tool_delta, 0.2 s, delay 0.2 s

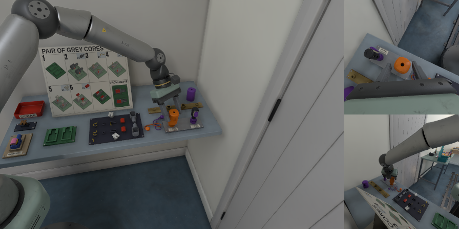R 33 549 622, 34 88 -34, -71 0 -71, 57. Base. Camera 617, 3 66 75, 100 -5 0

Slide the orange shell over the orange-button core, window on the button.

R502500502501493501500 B500500500
